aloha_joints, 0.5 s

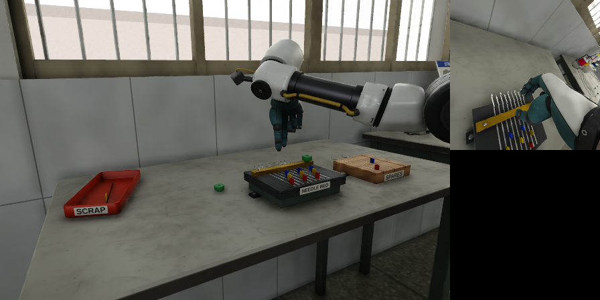R joints 18 8 87 -28 -95 70, 466 -385 112, -1 0 -100, 22 -98 0, 35, tips 15 22 124, 24 72 126, 6 72 126, -10 41 65, -22 39 59. Torso joints 435. Base. Camera 238 292 267, 49 -84 -23, -87 -49 -4
[0.309, 0.144, 1.524, -0.486, -1.650, 1.229, 0.37, 0.015, 0.022, 0.124, 0.024, 0.072, 0.126, 0.006, 0.072, 0.126, -0.010, 0.041, 0.065, -0.022, 0.039, 0.059, 0.435, 0.000, 0.000, 0.000]

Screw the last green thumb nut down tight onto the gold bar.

[0.359, 0.107, 1.518, -0.165, -1.289, 0.443, 0.37, 0.015, 0.021, 0.124, 0.024, 0.072, 0.126, 0.006, 0.072, 0.126, -0.010, 0.041, 0.066, -0.021, 0.040, 0.059, 0.435, 0.000, 0.000, 0.000]
